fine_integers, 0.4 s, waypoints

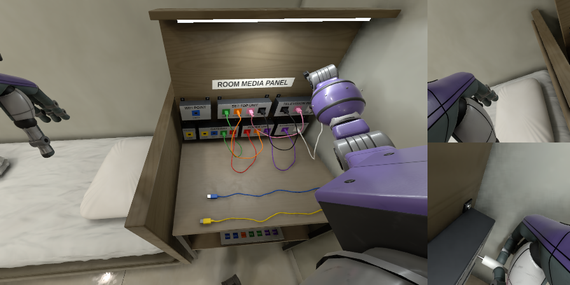R 420 -709 992, 19 -7 -98, -33 -94 0, 0, tips 18 36 106, 19 55 109, 7 45 62, -10 44 56. L 467 153 1187, 0 0 -100, -100 0 0, 96, tips 15 12 123, 21 -106 124, 4 -106 125, -13 -107 122. Base. Head -27 46. Camera 130 -36 1376, 62 -31 -72, -45 -89 0
42025,-70923,99195,30493,-5186,3038,0,1761,3562,10584,1855,5536,10853,679,4468,6245,-1018,4365,5567,46735,15254,118737,22212,-22212,45,9600,1507,1201,12308,2107,-10567,12423,400,-10621,12530,-1251,-10690,12154,0,0,0,-4670,7987

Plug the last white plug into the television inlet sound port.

43061,-71107,99208,30500,-5131,3068,0,2064,5729,9075,2357,3428,9247,676,4466,6255,-1017,4362,5575,46816,15254,118738,22209,-22208,37,9600,1507,1201,12308,2107,-10567,12423,400,-10621,12529,-1251,-10690,12154,3,-3,2,-4668,7986
